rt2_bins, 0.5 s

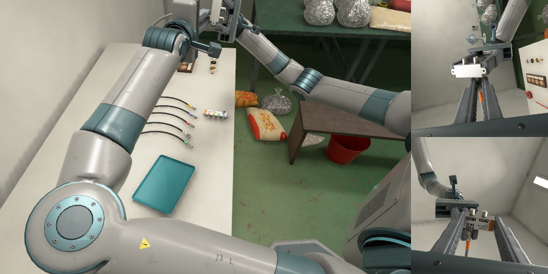R 674 -102 1287, -30 80 52, 21 -48 85, 54. L 694 -71 1279, 40 -90 -19, -8 17 -98, 10. Camera 239 440 1584, 43 -49 -76, -75 -66 0

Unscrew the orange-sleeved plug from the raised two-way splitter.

0 126 131 131 57 98 133 167 128 128 130 196 158 133 255
